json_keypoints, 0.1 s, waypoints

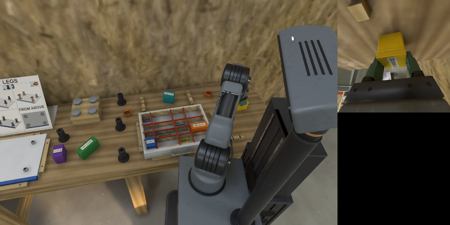R -180 -522 64, -37 -9 -93, 24 -97 0, 54. Base. Camera 192 444 957, 4 -69 -73, -100 -5 -1
{"arm": {"points": [-136.3, -511.0, 175.1, -189.3, -485.6, 64.1, -171.4, -557.7, 64.0]}, "base": [0.0, 0.0, 0.000]}

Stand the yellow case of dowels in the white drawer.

{"arm": {"points": [-134.6, -508.5, 232.9, -186.9, -488.2, 121.9, -170.5, -551.7, 121.9]}}
